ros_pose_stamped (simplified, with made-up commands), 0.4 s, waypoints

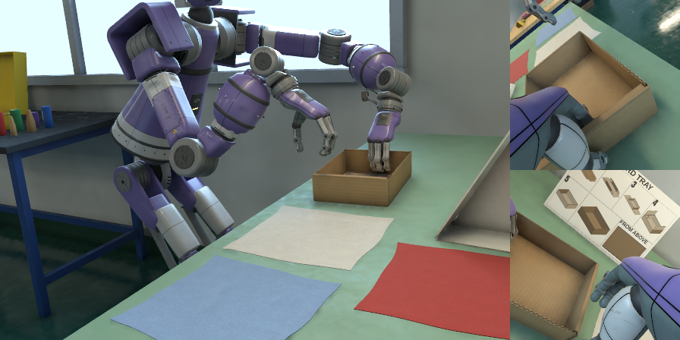R 500 -167 928, -2 -1 -100, 100 -1 -2, 52, tips 15 13 124, 21 81 125, 4 80 125, -13 81 122. L 572 78 827, 0 11 -99, -2 99 11, 18, tips 16 -35 124, 21 -68 125, 4 -67 124, -13 -66 121. Base. Camera 1051 -1292 1228, -52 81 -27, 85 52 -8
right_pose: {position: {x: 0.5001, y: -0.1667, z: 0.9276}, orientation: {x: -0.710, y: -0.704, z: 0.013, w: 0.003}}
right_gripper: {position: 0.0521}
right_thumb: {thumb_x: 0.0150, thumb_y: 0.0134, thumb_z: 0.1241}
right_index: {index_x: 0.0210, index_y: 0.0806, index_z: 0.1255}
right_middle: {middle_x: 0.0042, middle_y: 0.0805, middle_z: 0.1254}
right_ring: {ring_x: -0.0127, ring_y: 0.0811, ring_z: 0.1219}
left_pose: {position: {x: 0.5716, y: 0.0781, z: 0.8266}, orientation: {x: -0.009, y: 0.998, z: 0.055, w: 0.002}}
left_gripper: {position: 0.0181}
left_thumb: {thumb_x: 0.0160, thumb_y: -0.0346, thumb_z: 0.1236}
left_index: {index_x: 0.0208, index_y: -0.0681, index_z: 0.1251}
left_middle: {middle_x: 0.0044, middle_y: -0.0673, middle_z: 0.1240}
left_ring: {ring_x: -0.0126, ring_y: -0.0660, ring_z: 0.1211}
base: {forward: 0.0000, left: 0.0000, turn_left: 0.000}

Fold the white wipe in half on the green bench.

right_pose: {position: {x: 0.5000, y: -0.1667, z: 0.9275}, orientation: {x: -0.710, y: -0.704, z: 0.013, w: 0.003}}
right_gripper: {position: 0.0522}
right_thumb: {thumb_x: 0.0153, thumb_y: 0.0139, thumb_z: 0.1242}
right_index: {index_x: 0.0206, index_y: 0.0805, index_z: 0.1250}
right_middle: {middle_x: 0.0042, middle_y: 0.0799, middle_z: 0.1254}
right_ring: {ring_x: -0.0127, ring_y: 0.0815, ring_z: 0.1218}
left_pose: {position: {x: 0.5716, y: 0.0780, z: 0.8265}, orientation: {x: -0.009, y: 0.998, z: 0.055, w: 0.001}}
left_gripper: {position: 0.0524}
left_thumb: {thumb_x: 0.0149, thumb_y: -0.0136, thumb_z: 0.1246}
left_index: {index_x: 0.0209, index_y: -0.0805, index_z: 0.1256}
left_middle: {middle_x: 0.0044, middle_y: -0.0808, middle_z: 0.1253}
left_ring: {ring_x: -0.0126, ring_y: -0.0811, ring_z: 0.1211}
base: {forward: -0.0002, left: 0.0002, turn_left: 0.000}
